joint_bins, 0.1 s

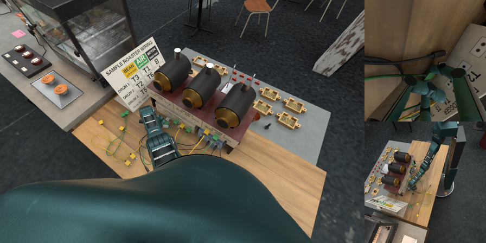R joints -43 35 38 3 -73 72, 488 276 8, 53 -30 -80, 69 -39 60, 31, tips 0 29 106, 18 10 150, -18 10 151. Torso joints 835. Base. Head 19 60. Camera 93 22 852, 47 16 -87, 33 -94 0

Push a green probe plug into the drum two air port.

128 127 133 128 125 128 28 128 128 128 128 128 128 128 128 128 128 128 128 128 128 128
